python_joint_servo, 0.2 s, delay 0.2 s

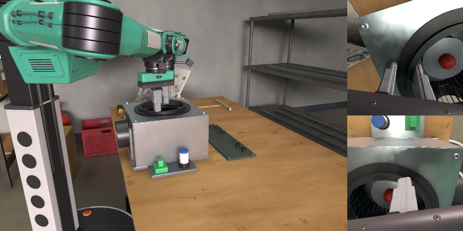R joints 86 37 -98 126 -99 84 143, 427 -109 191, 0 -1 -100, -80 -60 1, 0. L joints 73 30 -87 122 75 -93 -89, 426 64 175, 0 0 -100, 0 -100 0, 26. Torso joints 710. Base. Camera 637 -953 439, -17 94 -30, 98 17 -3
right.servo_j([1.503, 0.643, -1.707, 2.195, -1.720, 1.470, 2.490])
right.gripper.move(0.000)
left.servo_j([1.278, 0.528, -1.512, 2.135, 1.306, -1.629, -1.554])
left.gripper.move(0.026)
torso.move(0.710)
base.move(0.000, 0.000, 0.000)

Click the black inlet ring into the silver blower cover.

right.servo_j([1.545, 0.646, -1.669, 2.212, -1.661, 1.502, 2.496])
left.servo_j([1.282, 0.536, -1.500, 2.142, 1.321, -1.626, -1.554])
left.gripper.move(0.000)
